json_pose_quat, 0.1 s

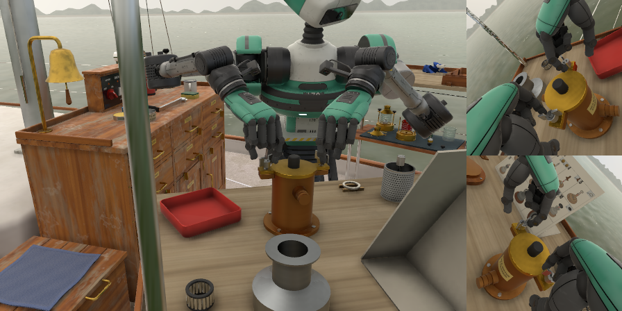R 590 -177 1032, 7 8 -99, 68 73 11, 24, tips 15 20 125, 15 76 125, 6 43 75, -10 40 66, -22 39 60. L 593 -41 1032, 9 -8 -99, -74 67 -11, 24, tips 15 -20 125, 15 -74 125, 6 -43 74, -10 -40 66, -21 -39 59. Base. Camera 1340 -216 1309, -94 -3 -35, -3 100 -1
{"right": {"position": [0.590, -0.177, 1.032], "rotation": [0.018, 0.365, 0.929, 0.050], "gripper": 0.024, "thumb": [0.015, 0.020, 0.125], "index": [0.015, 0.076, 0.125], "middle": [0.006, 0.043, 0.075], "ring": [-0.010, 0.040, 0.066], "little": [-0.022, 0.039, 0.060]}, "left": {"position": [0.593, -0.041, 1.032], "rotation": [0.024, -0.406, 0.912, -0.052], "gripper": 0.024, "thumb": [0.015, -0.020, 0.125], "index": [0.015, -0.074, 0.125], "middle": [0.006, -0.043, 0.074], "ring": [-0.010, -0.040, 0.066], "little": [-0.021, -0.039, 0.059]}, "base": [0.000, 0.000, 0.000]}

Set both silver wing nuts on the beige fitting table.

{"right": {"position": [0.597, -0.175, 1.032], "rotation": [0.010, 0.357, 0.934, 0.026], "gripper": 0.023, "index": [0.014, 0.074, 0.125], "ring": [-0.010, 0.040, 0.065], "little": [-0.021, 0.039, 0.059]}, "left": {"position": [0.595, -0.046, 1.032], "rotation": [0.015, -0.370, 0.929, -0.031], "thumb": [0.015, -0.021, 0.125], "middle": [0.007, -0.043, 0.074], "little": [-0.021, -0.039, 0.060]}, "base": [0.000, 0.000, -0.001]}
